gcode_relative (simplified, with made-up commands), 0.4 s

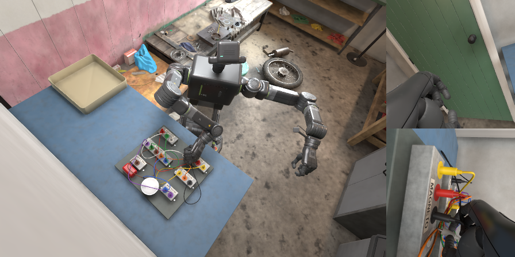R 508 -100 75, 13 -79 -59, 99 12 7, 1, tips 17 35 107, 19 57 108, 7 45 64, -10 43 56, -22 41 52. L 535 441 191, 37 -21 -91, -93 0 -38, 11, tips 17 -29 106, 17 -65 108, 6 -44 74, -10 -40 66, -21 -39 59. Base. Camera 968 -122 1103, -53 4 -85, -13 98 13

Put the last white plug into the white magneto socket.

T1 G91 G1 X-11.8 Y3.9 Z2.4 A0.0 B0.0 C0.0 S0.0
